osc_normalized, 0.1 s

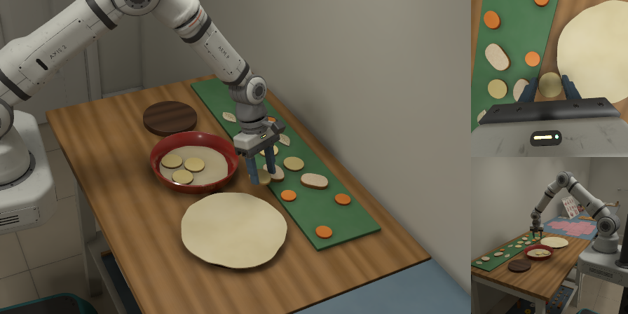R 659 -119 77, 13 -29 -95, -91 -41 1, 50. Base. Camera 77 -1245 1125, 32 72 -62, 93 -37 5

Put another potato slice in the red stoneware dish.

[-0.100, 0.102, 0.001, 0.004, -0.006, -0.058, 0.09, 0.000, 0.000, 0.000]
